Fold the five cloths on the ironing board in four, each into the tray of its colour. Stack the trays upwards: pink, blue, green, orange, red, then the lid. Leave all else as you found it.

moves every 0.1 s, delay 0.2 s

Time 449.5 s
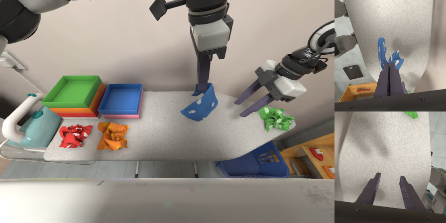C555 R576597316479598500500500400050e635534256 L530566314521598500500500600003e443514299 E500555

hold
hold
hold
hold
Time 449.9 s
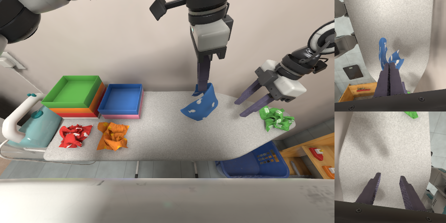C555 R576597316479598500500500400050e635534256 L530566314521598500500500600003e443514299 E500555

hold
hold
hold
hold
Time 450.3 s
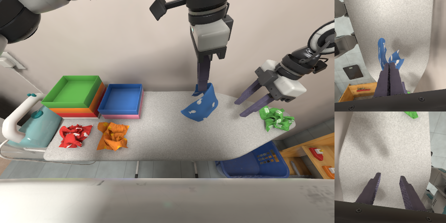C555 R576597316479598500500500400050e635534256 L530566314521598500500500600003e443514299 E500555

hold
hold
hold
hold
